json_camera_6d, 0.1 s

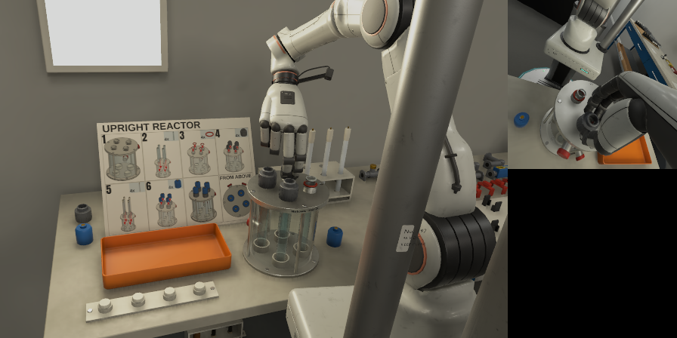R 88 -9 1021, -5 91 42, 0 42 -91, 32, tips 21 40 176, 35 93 178, 9 94 178, -14 60 80, -31 59 73. Base. Camera 642, 7 -90 -42
{"arm": {"position": [0.088, -0.009, 1.021], "rotation": [0.999, 0.048, 0.017, -0.005, 0.422, -0.906], "gripper": 0.032, "thumb": [0.021, 0.040, 0.176], "index": [0.035, 0.093, 0.178], "middle": [0.009, 0.094, 0.178], "ring": [-0.014, 0.060, 0.080], "little": [-0.031, 0.059, 0.073]}, "base": [0.000, 0.000, 0.000]}

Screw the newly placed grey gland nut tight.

{"arm": {"position": [0.089, -0.008, 1.021], "rotation": [0.978, 0.143, -0.150, -0.197, 0.403, -0.894], "gripper": 0.018, "thumb": [0.026, 0.070, 0.166], "index": [0.032, 0.079, 0.174], "middle": [0.009, 0.080, 0.172], "ring": [-0.015, 0.061, 0.080], "little": [-0.030, 0.059, 0.073]}, "base": [0.000, 0.000, 0.000]}
